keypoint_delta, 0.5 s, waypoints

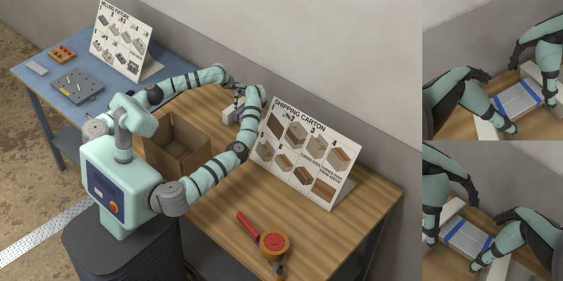R 118 1523 1606, -31 94 13, 70 14 70, 81, tips 12 -10 103, 18 90 104, 4 89 105. L 71 1522 1654, 20 90 -37, -70 -13 -70, 81, tips 13 13 102, 18 -92 102, 4 -92 104. Base. Camera 1643, -4 73 68, 100 5 0

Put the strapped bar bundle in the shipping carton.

R501572500t500500500i500500500m500500500 L500573501t501500500i499499500m500499500 B500500500
